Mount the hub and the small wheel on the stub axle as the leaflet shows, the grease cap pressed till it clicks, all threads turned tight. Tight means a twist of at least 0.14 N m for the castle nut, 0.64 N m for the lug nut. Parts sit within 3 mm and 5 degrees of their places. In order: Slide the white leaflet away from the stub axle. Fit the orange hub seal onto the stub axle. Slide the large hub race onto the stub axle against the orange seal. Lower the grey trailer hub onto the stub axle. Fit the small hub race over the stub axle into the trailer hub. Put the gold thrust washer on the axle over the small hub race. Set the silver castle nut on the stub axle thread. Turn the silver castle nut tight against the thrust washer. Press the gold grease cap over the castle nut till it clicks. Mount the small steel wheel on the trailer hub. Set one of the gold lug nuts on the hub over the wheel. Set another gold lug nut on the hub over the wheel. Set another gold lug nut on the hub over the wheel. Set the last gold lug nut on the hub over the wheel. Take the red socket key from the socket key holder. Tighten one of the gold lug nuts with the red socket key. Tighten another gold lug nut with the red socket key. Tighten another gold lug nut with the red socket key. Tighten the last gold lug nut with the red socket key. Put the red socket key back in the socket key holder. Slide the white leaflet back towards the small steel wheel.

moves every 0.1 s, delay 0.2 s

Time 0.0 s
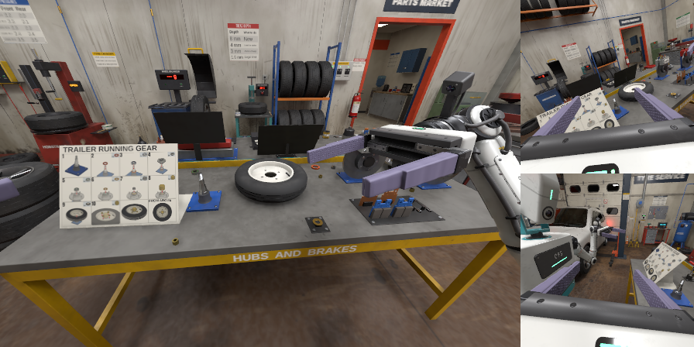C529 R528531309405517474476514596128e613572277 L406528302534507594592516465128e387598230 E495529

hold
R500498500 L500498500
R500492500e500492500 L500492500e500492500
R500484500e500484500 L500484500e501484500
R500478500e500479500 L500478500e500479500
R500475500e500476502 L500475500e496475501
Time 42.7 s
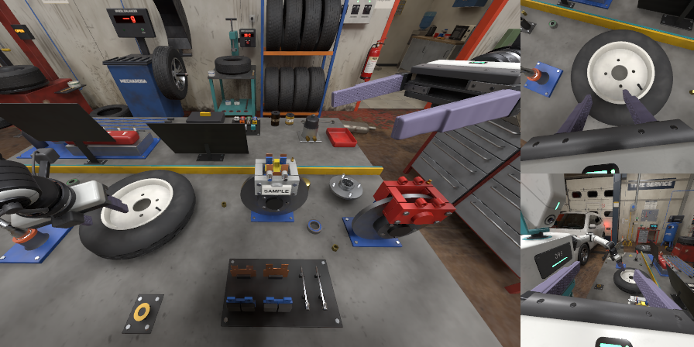C543 R535525309403517482484514598128e617566270 L397605319478588542589500545074e363539231 E500543

L561504501501512500500
L562504500500512500500
L562503500501513500500
L563502500501513500500e527511548
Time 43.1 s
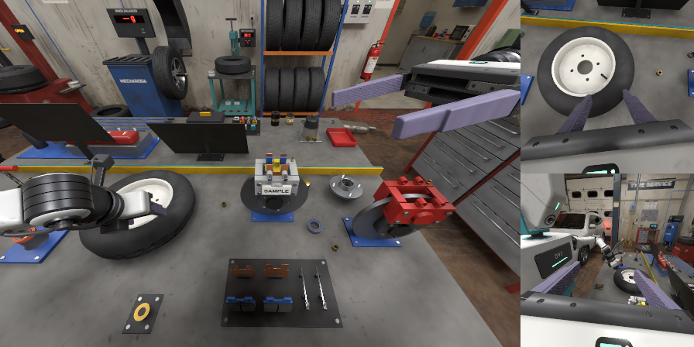C543 R535525309403517482484514598128e617566270 L424607319486587547596500528074e367543248 E500543

L563502499501512499500e533508548
L562501500501512499500
L562501500501513499500
L562501499501512500500
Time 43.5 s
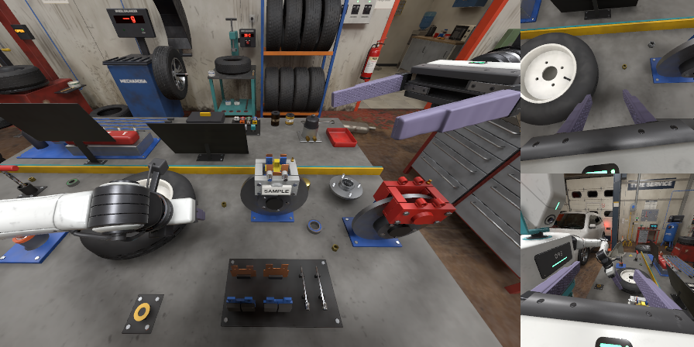C543 R535525309403517482484514598128e617566270 L456608319496586550600500507074e384549275 E500543

L562502499501512500500
L563504499501513499500e546507528
L562507500501513499500e547506523
L562509501501512499500e547507519
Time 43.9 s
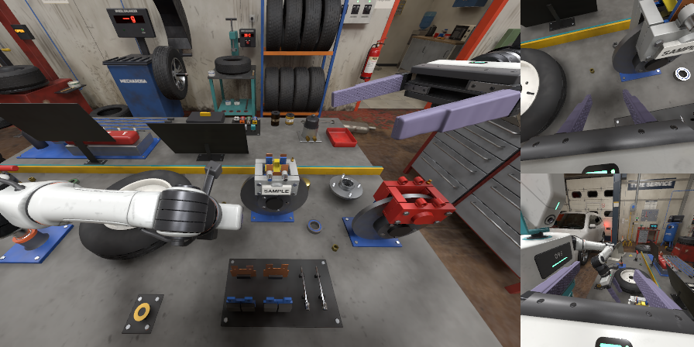C543 R535525309403517482484514598128e617566270 L483609318506586551599500488074e404554290 E500543

L562511501501513499500e546508514
L561512501502513499500e545507510
L561513501502513499500
L560514502501513499500
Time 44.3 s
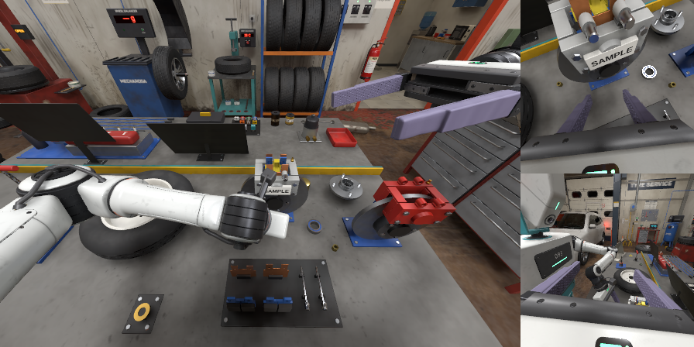C543 R535525309403517482484514598128e617566270 L511614319516585551595500470074e426557297 E500543

L558515503501512499500
L554517504501511499500
L543521508501509499500
L530523512501505499500
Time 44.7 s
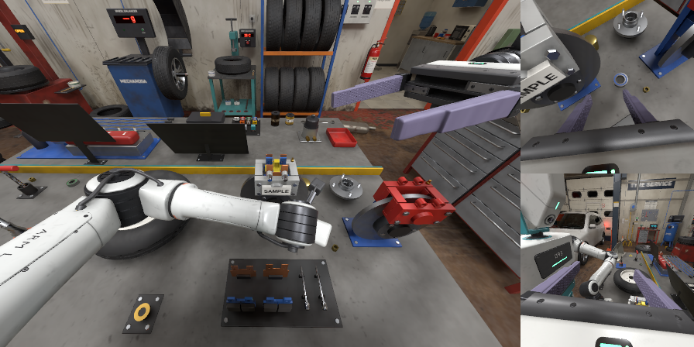C543 R535526309403517482484514598128e617566270 L536621320525584548588501453074e445560297 E500543

L518522512
L509517510500501499500
L502509507
L499503503
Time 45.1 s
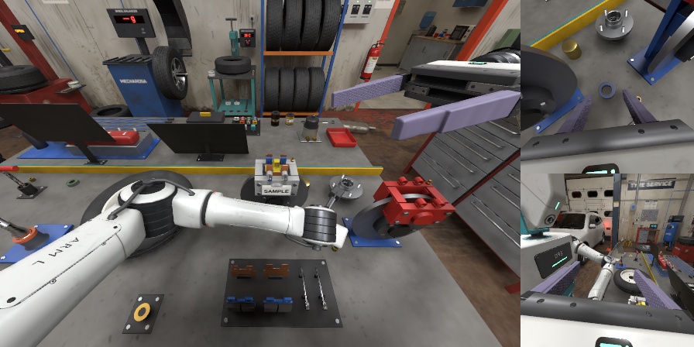C543 R535526309403517482484514598128e617566270 L546629324527584548586501449074e453563296 E500543

hold
L500500500
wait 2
L502505502
L503510506
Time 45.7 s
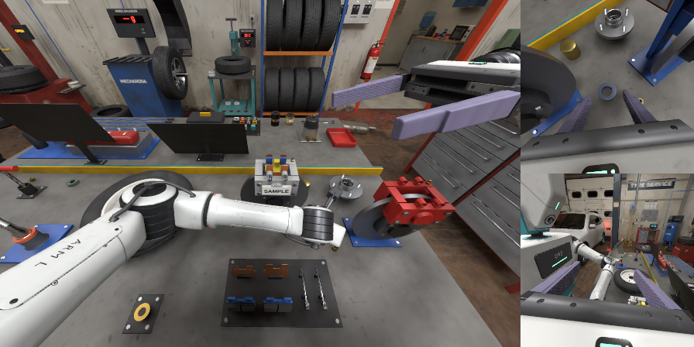C543 R535526309403517482484514598128e617566270 L546630325528584547586501449074e453565295 E500543

L505515509
L506517510501500499500
L506516509
L504511507
